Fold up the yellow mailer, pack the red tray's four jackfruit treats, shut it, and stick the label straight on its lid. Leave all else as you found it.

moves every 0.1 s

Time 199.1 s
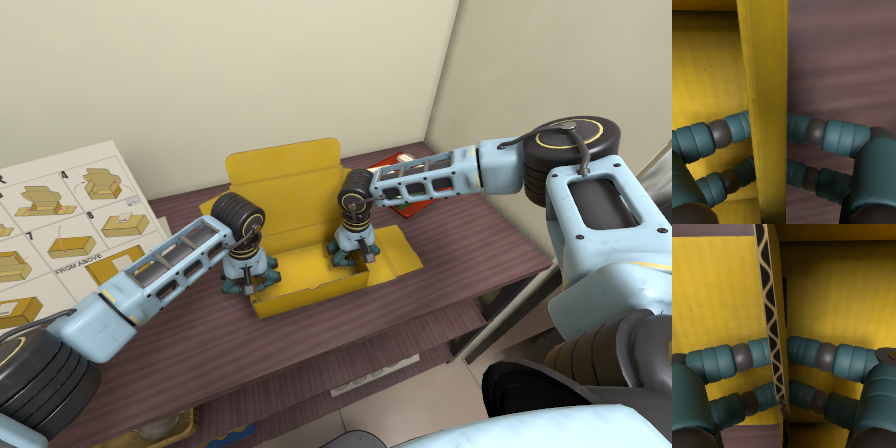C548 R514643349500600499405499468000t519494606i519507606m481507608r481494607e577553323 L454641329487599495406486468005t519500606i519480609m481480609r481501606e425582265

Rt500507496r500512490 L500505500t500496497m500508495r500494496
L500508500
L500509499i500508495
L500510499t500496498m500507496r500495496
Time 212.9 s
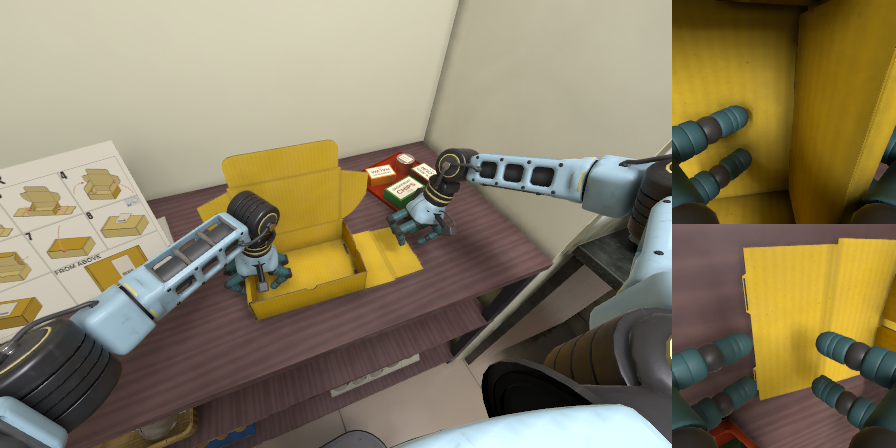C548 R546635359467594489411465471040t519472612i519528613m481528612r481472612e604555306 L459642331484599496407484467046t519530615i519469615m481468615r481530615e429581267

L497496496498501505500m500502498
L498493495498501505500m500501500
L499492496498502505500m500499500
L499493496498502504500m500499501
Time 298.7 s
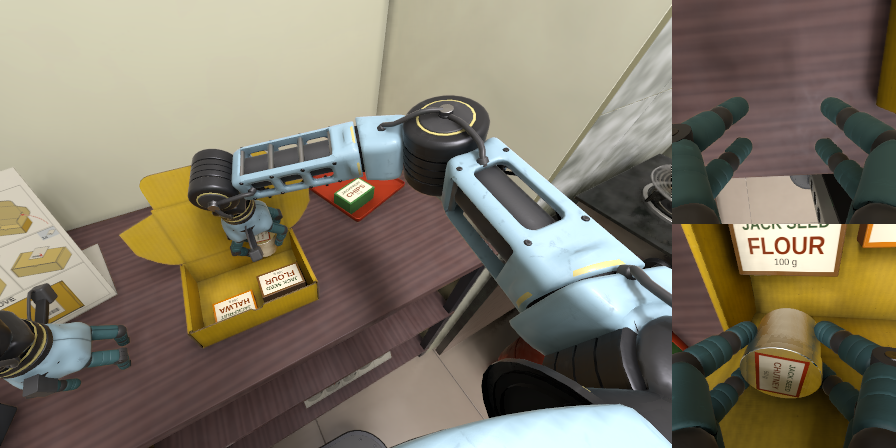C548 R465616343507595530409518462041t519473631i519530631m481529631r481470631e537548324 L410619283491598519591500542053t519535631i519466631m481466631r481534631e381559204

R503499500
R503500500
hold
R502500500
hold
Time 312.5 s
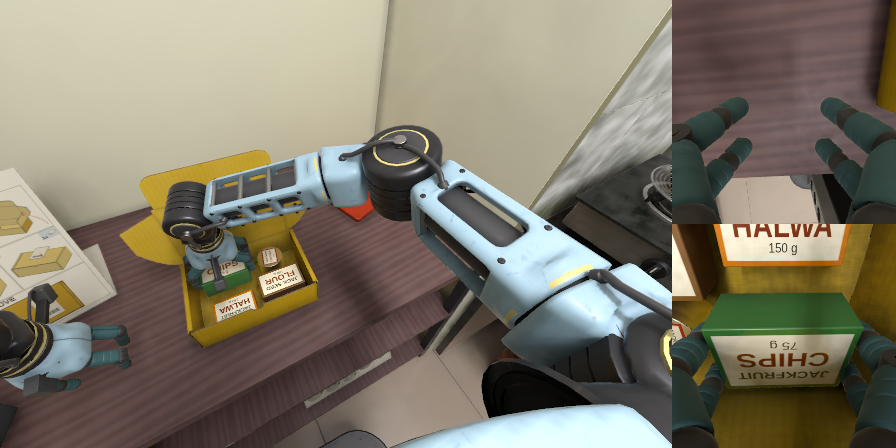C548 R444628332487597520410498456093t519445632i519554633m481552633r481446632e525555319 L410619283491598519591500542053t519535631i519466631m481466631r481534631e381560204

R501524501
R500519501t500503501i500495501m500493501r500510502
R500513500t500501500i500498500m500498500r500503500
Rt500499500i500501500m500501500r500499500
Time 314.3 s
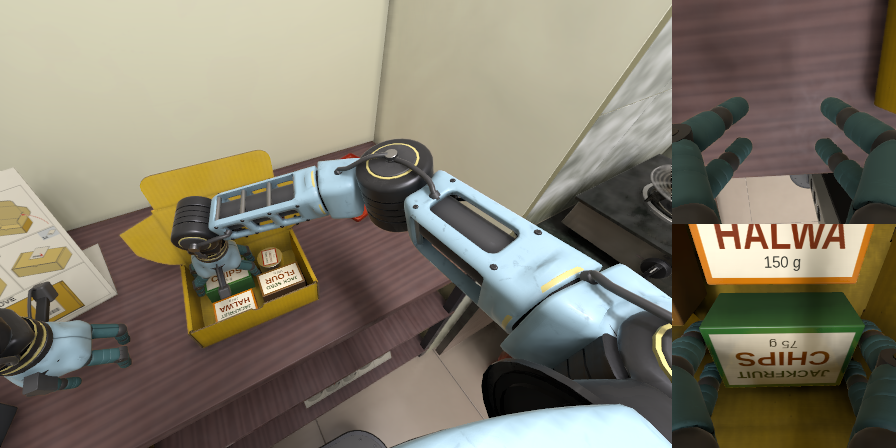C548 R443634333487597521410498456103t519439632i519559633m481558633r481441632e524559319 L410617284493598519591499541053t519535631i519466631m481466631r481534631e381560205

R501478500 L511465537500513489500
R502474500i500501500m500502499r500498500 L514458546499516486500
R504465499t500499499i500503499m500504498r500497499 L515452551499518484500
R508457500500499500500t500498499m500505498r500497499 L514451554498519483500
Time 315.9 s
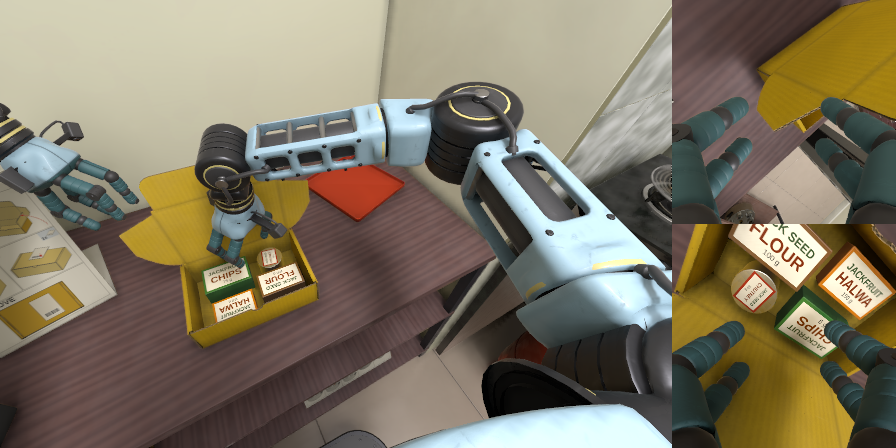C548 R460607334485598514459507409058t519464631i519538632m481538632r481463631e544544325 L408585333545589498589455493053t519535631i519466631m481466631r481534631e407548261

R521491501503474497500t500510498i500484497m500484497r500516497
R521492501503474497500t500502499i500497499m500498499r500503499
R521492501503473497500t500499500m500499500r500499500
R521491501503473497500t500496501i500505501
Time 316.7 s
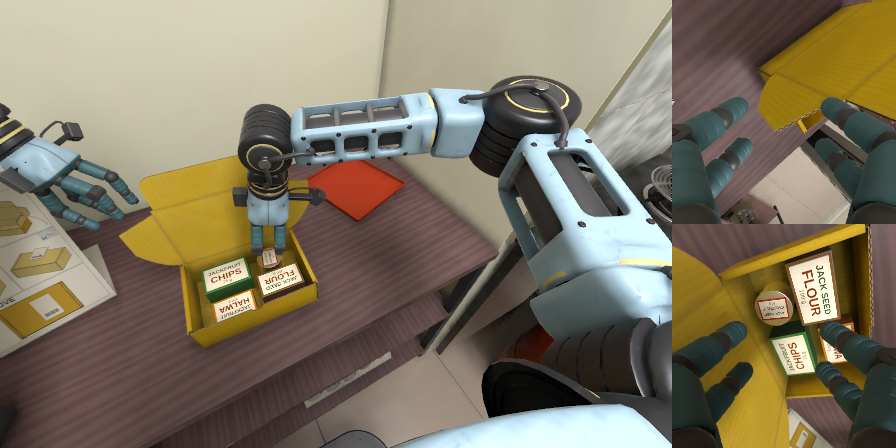C548 R473602335482598512516515402053t519465631i519534631m481534631r481466631e558543326 L408585333545589498589455493053t519535631i519466631m481466631r481534631e407548261

R520491501504473499500
R520492501504473499500
R520492501504473499500
R521492501504474499500
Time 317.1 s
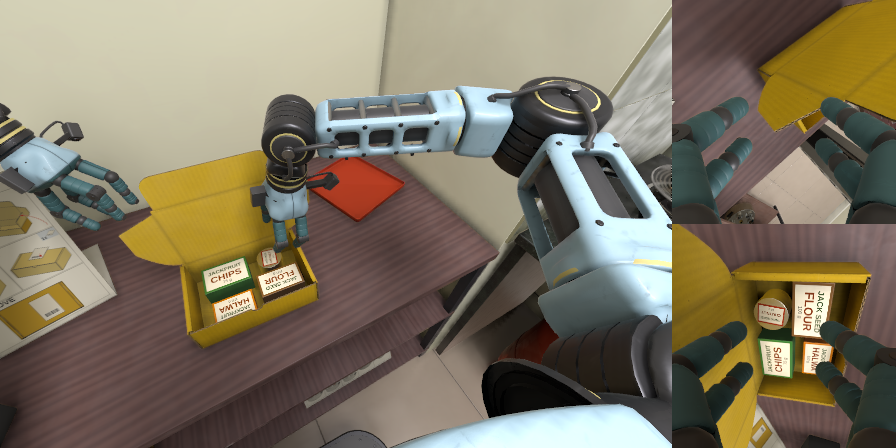C548 R479599336480597511544519412053t519465631i519534631m481534631r481466631e566543325 L408585333545589498589455493053t519535631i519466631m481466631r481534631e407548261

R521491501504474500500
R521491501504474500500e525498494
R521491501504473501500
R520491502504473501500
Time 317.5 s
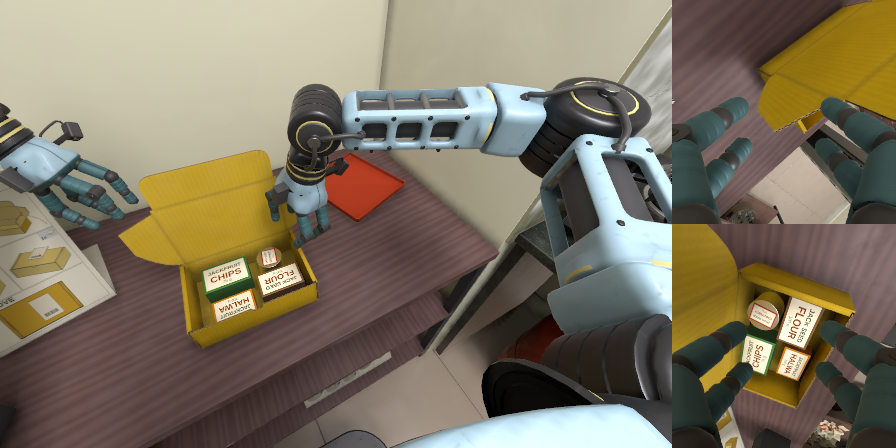C548 R485596337476597509567523430053t519465631i519534631m481534631r481466631e574542323 L408584333545590498589455493053t519535631i519466631m481466631r481534631e407548261

R519491504504473501500
R518490507503474501500
R516490509503474502500
R514490512503474502500
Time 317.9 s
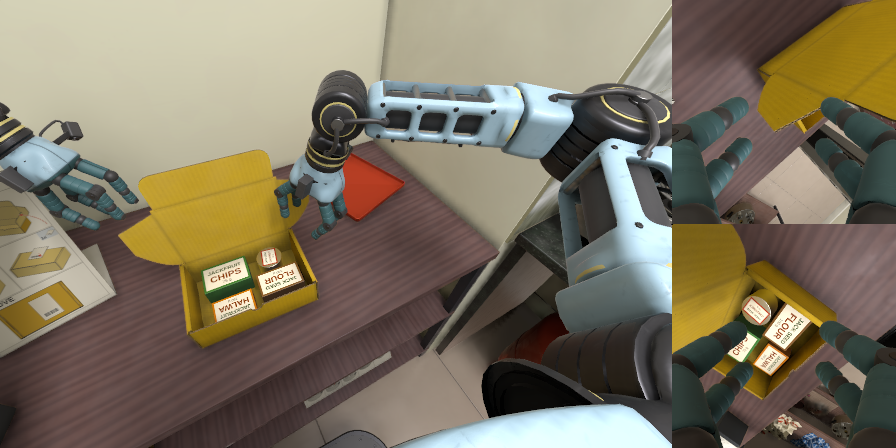C548 R490594339473596505582526450053t519465631i519534631m481534631r481466631e580543321 L408584333545590498589455493053t519535631i519466631m481466631r481534631e407548261

R511491514504473502500
R507491517504473503500
R503492518503473503500
R499492519503473503500
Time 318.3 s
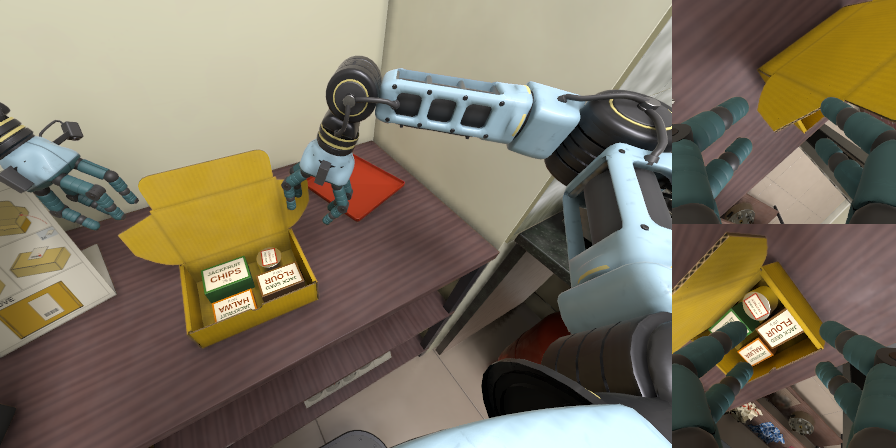C548 R493591344469595499593530480053t519465631i519534631m481534631r481466631e582544320 L408584333544590498589456493053t519535631i519466631m481466631r481534631e407548261

R497493519503473503500
R495494519503474503500
R495494520502474504500
R494495520502474504500
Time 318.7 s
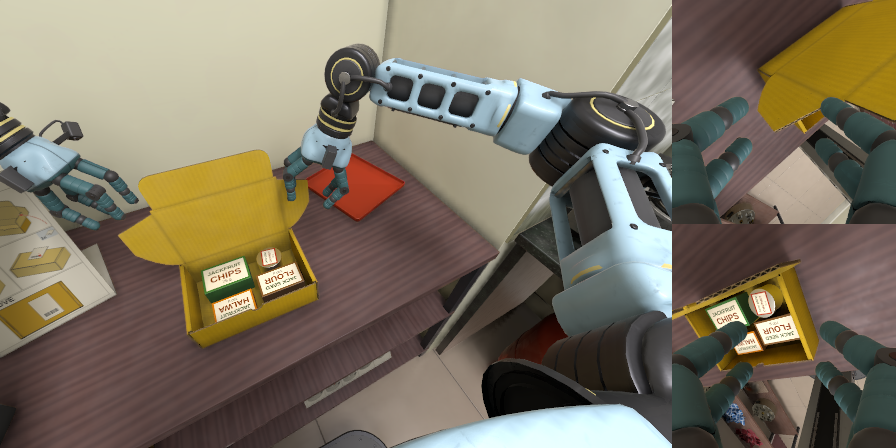C548 R491589351467594492594534509053t519465631i519534631m481534631r481466631e579545322 L408584333544590498589456493053t519535631i519466631m481466631r481534631e407548261

R494495520502473504500
R493494520502473504500
R493495519501473504500
R493494519501474505500
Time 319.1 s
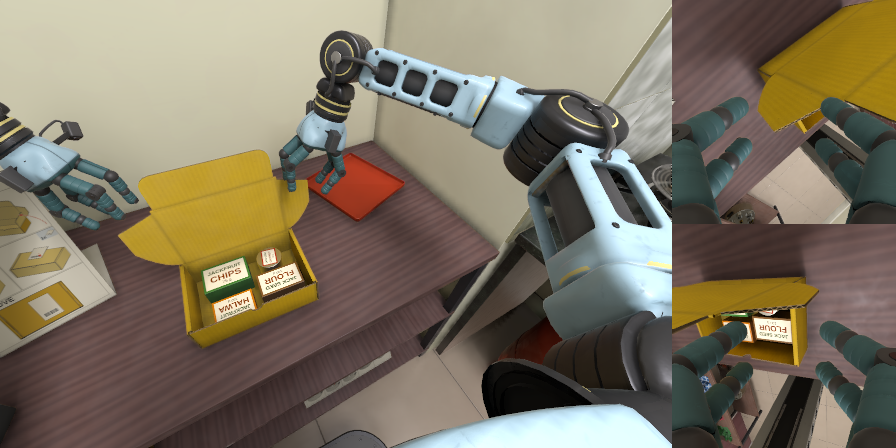C548 R489587357467593483585537536053t519465631i519534631m481534631r481466631e572547324 L408584333544590498589456493053t519535631i519466631m481466631r481534631e407548261

R493495519500474505500
R494495519500474505500
R494495519500473504500
R493494519500473504500
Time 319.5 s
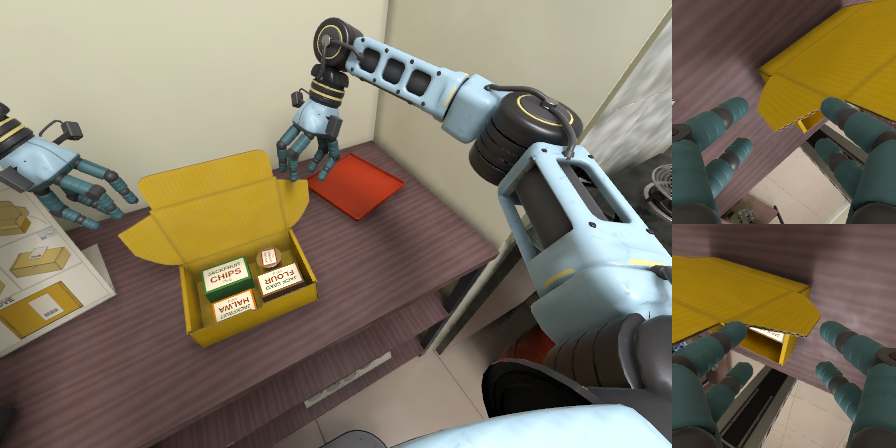C548 R487586364468591472569542558053t519465631i519534631m481534631r481466631e561547326 L408584333544590498589456493053t519535631i519466631m481466631r481534631e406548261

R493495518500474504500
R493495517500477503500
R495496512500482502500
hold
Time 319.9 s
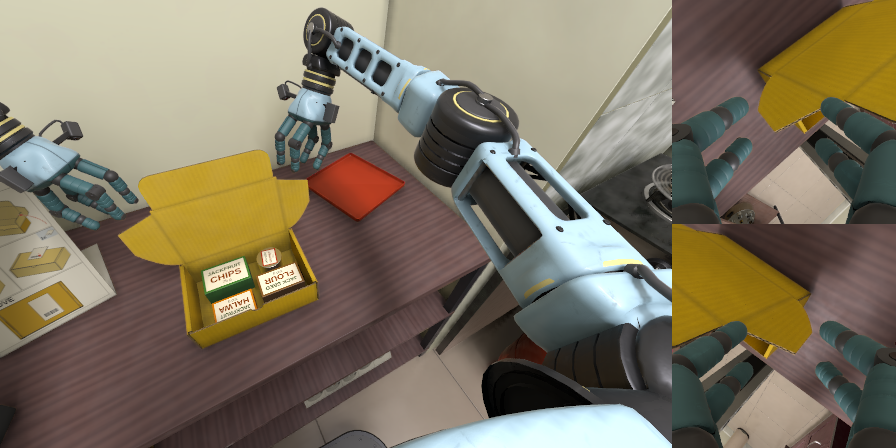C548 R485585369472589465553545572053t519465631i519534631m481534631r481466631e542545324 L408584332544590498589456493053t519535631i519466631m481466631r481534631e407548261

R500498500501495501500
hold
hold
hold
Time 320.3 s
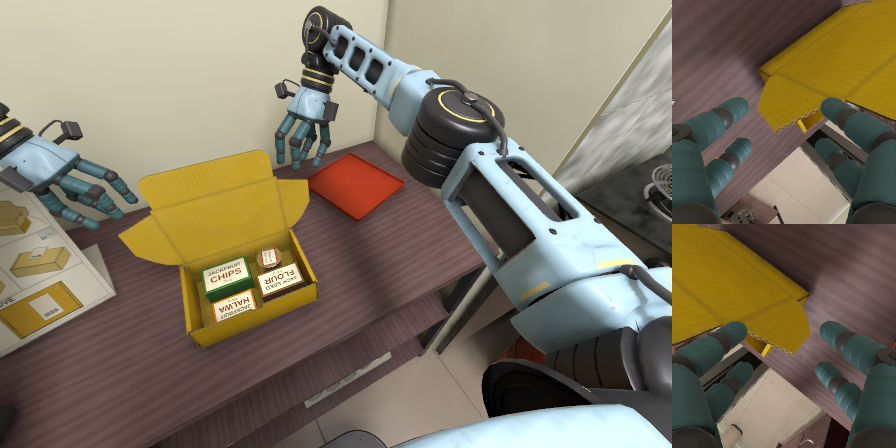C548 R485584370473589464549545574053t519465631i519534631m481534631r481466631e537545323 L408584332544590498589456493053t519535631i519466631m481466631r481534631e406548261

hold
hold
hold
L502500497
hold
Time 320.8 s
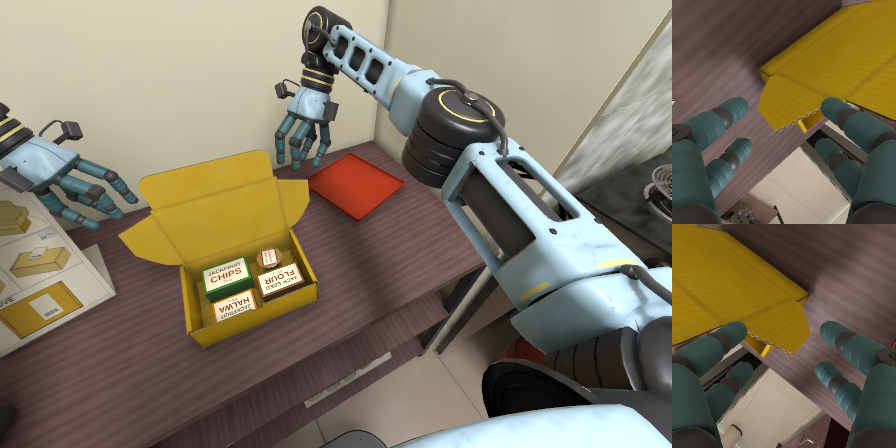C548 R485584370473589464549545574053t519465631i519534631m481534631r481466631e538545323 L408584332545590498589455493053t519535631i519466631m481466631r481534631e407548261

hold
hold
R496503490501500500500 L510502498501500500500
R490506483502500500500 L519505500502500501500
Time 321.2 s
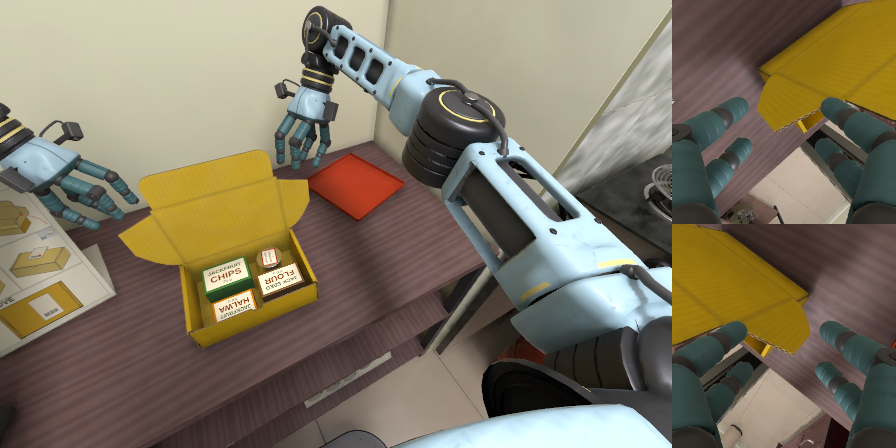C548 R484584370473589464549545575053t519465631i519534631m481534631r481466631e538545323 L408585332544590498589456493053t519535631i519466631m481466631r481534631e406548260

R480510478 L530509505
R473512477501501501500 L535511510502499501500
R473511481500506501500 L532511510501495500500
R478509485500511501500 L525509507501489499500
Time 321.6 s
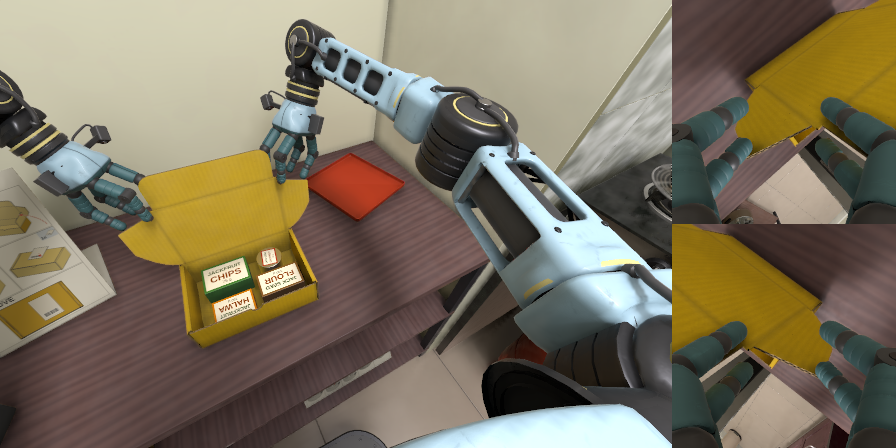C548 R478587364473590466550543575053t519465631i519534631m481534631r481466631e543547325 L416587335543590500590457492053t519535631i519466631m481466631r481534631e405551260

R488505489500517501500e519502503 L515505501501483499500
R497502491499521501500 L508502496501478498500
R503499492499524501500 L504499493500476498500
R506499493498525501500 L502499491500475498500
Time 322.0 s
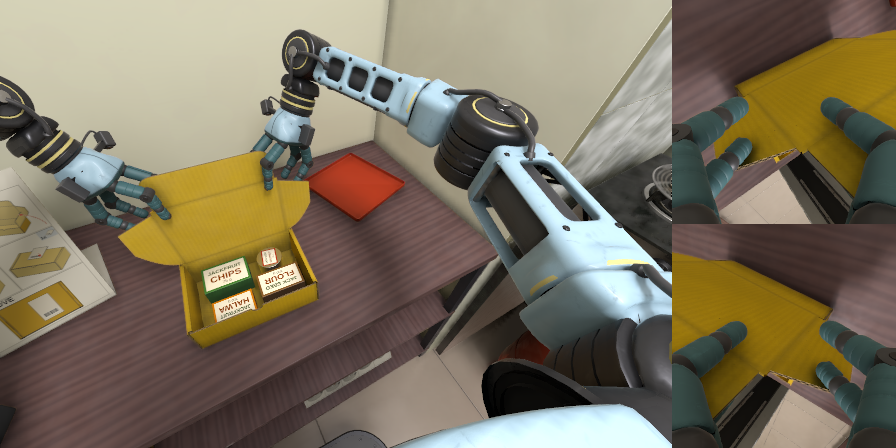C548 R474589361466590472565544563053t519465631i519534631m481535631r481466631e551548326 L421589336543590510589456512053t519535631i519466631m481465631r481534631e399555255

R506499493498525501500 L501499491499475498500
R505499493497525500500 L502499491498475498500
R505499492497525500500r500499500 L503500491497475498500e487501483
R503500490496525499500 L506500491497475498500m500502500e489499486
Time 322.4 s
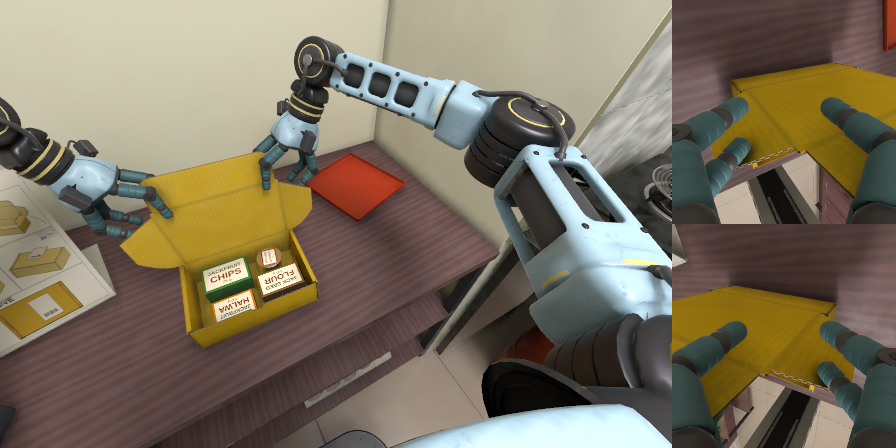C548 R476589359459589481579545542053t519465631i519534631m481536631r481466631e561548326 L422589334540589520582455536053t519535631i519466631m481464631r481534631e394556247

R500500485495524498500m500498500 L512501491495476497500
R496501479493522496500 L519501490493479497500m500503500
R491502474494514497500m500497500r500497500 L525502490494487497500
R490503472496506498500r500497500 L528502490496495498500r500503501
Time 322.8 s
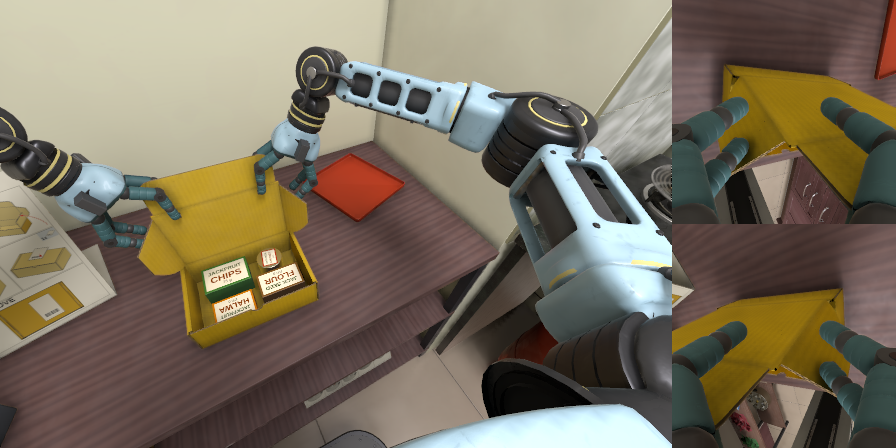C548 R475590355458589486587544520053t519465631i519534631m481538631r481466631e565547325 L426590331537590524570456556053t519535631i519466631m481463631r481534631e391556244

R493503476500500500500m500495500r500497500 L523502490501500500500m500505500
R498502480505499502500m500494500 L517502489505501502500m500506500
R503503481509499504500m500493500 L513503485510500504500r500501500
R507504479513500506500r500499500 L512504481513500506500m500507500
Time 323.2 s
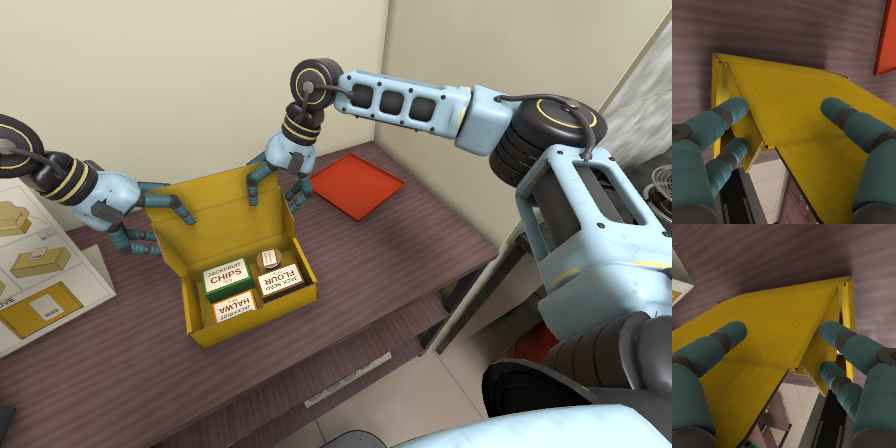C548 R474591348457589489587545521053t519465631i519534631m481537631r481464631e569547325 L432591328536589528570455555053t519535631i519466631m481463631r481536632e390557241

R509506477515500508500m500493499 L512506478515500507500m500507500
R509506478516500508500m500493499 L511507478516501507500m500507500r500499500
R507505483512499506500m500493499r500501500 L508505484512501505500
Rr500501500
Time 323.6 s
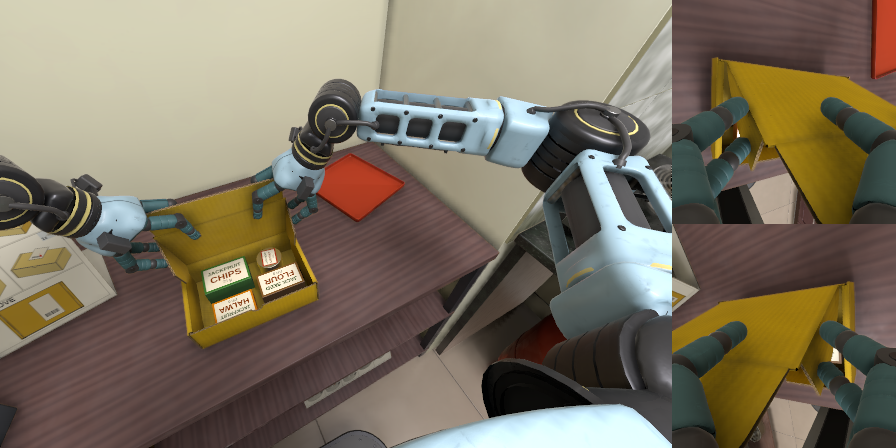C548 R476593343449586504583548528053t519465631i519534631m481535631r481464631e579548322 L435593323529586542574452547053t519535631i519466631m481465631r481536632e385559232

hold
R500501499500500500500r500501500 L501501499
Lm500505499
hold
